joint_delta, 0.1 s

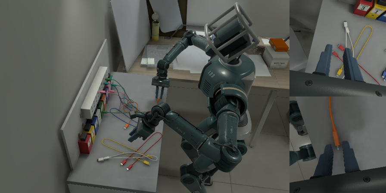R joints 71 60 -94 118 84 -55 -27, 383 -157 20, 5 42 -91, 99 -12 -1, 19. L joints 120 87 -102 116 82 -75 31, 463 410 260, 57 0 -82, 1 -100 0, 22. Torso joints 383. Base. Camera 318 1189 1175, 9 -75 -65, -99 -13 2

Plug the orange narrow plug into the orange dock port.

R498499499498498502499500 B500500500
